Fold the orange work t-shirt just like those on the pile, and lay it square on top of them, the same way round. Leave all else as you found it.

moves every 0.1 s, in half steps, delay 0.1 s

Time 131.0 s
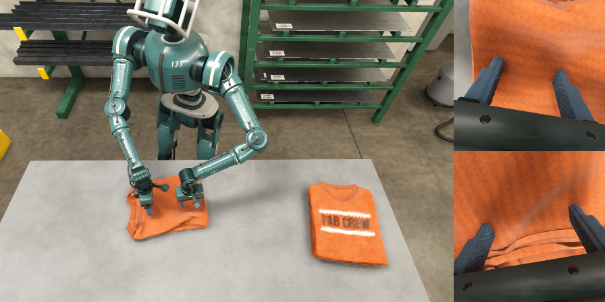C551 R425788402500600499520499402090e394710467 L468790402499600500402499480060e535712430

hold
hold
R501500497
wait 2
R499502498
hold
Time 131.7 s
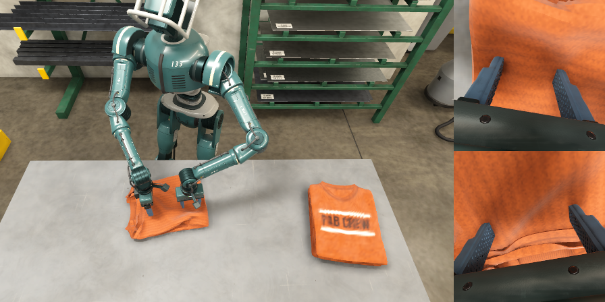C551 R426788402500600499520499402090e395710467 L468790402499600500402499480060e535712430

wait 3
R500502500
hold
R499504498
R499504498
hold
R500504500
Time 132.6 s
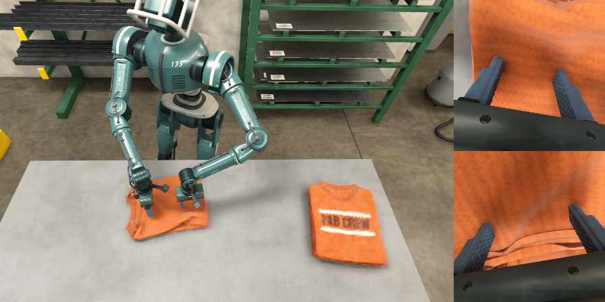C551 R425789401500600499520500402090e395711467 L468790402499600500402499480060e535712430

hold
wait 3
R500502500
R499506498
R497508499
R498510501502500499500
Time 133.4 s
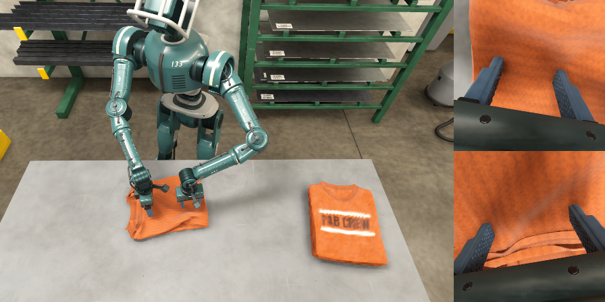C551 R425789402500600499520500402090e396711467 L468790402499600500402499480060e535712430

R497510499
R499510498
R497508499
R500498500
hold
